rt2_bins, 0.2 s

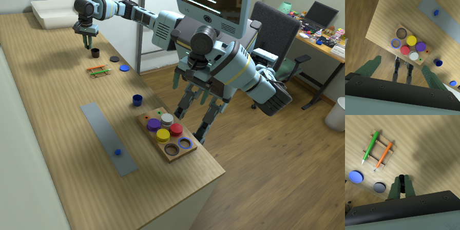R 347 -605 107, 0 0 -100, 52 -86 0, 12. L 486 112 282, 0 0 -100, 0 -100 0, 110. Base. Camera 1092 361 791, -64 -31 -70, -57 81 16

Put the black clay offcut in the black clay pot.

0 128 128 128 128 128 128 233 128 128 128 128 128 128 0 125 130 115
